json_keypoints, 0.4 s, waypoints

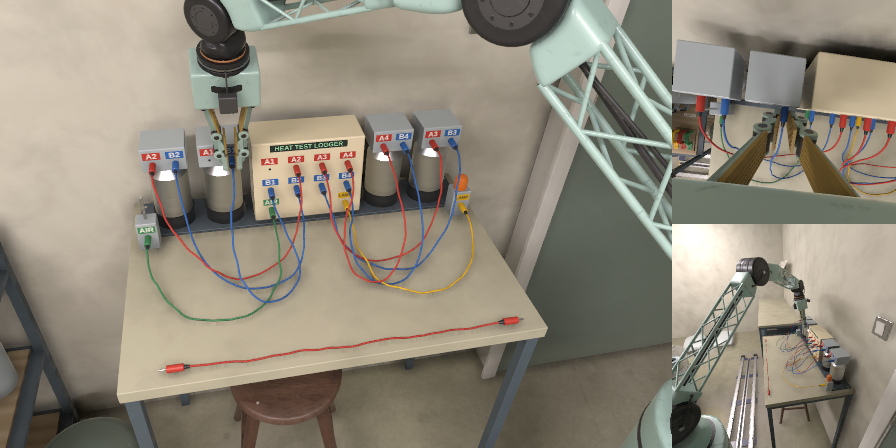R 738 -707 206, 0 -23 -97, -100 1 0, 14. Base. Camera 772 299 847, -20 -75 -63, -97 22 4
{"arm": {"points": [737.6, -679.4, 322.5, 754.6, -706.8, 205.7, 720.8, -706.3, 205.6]}, "base": [0.0, 0.0, 0.000]}

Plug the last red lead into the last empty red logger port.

{"arm": {"points": [736.7, -678.2, 327.1, 758.7, -705.4, 210.3, 715.2, -704.9, 210.0]}, "base": [0.1, 0.0, 0.000]}
